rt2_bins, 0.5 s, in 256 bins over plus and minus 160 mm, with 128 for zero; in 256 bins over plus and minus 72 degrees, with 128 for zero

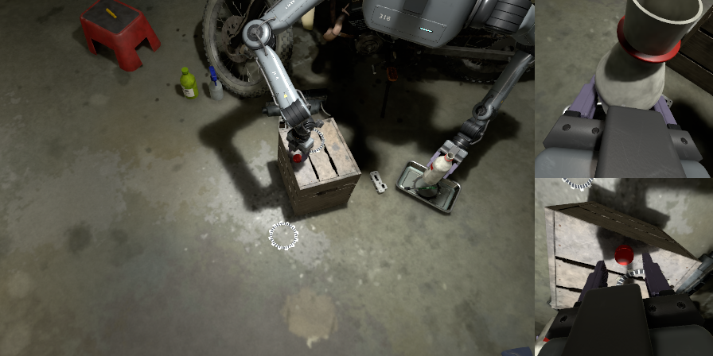R 430 -198 350, 0 0 -100, -32 -95 0, 56. L 207 342 253, 78 -26 -58, -32 -95 0, 69. Base. Camera 1149 5 1613, -40 -19 -90, -42 91 0

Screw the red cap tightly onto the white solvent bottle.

0 128 126 118 128 128 128 103 128 128 128 128 128 128 90 128 128 128
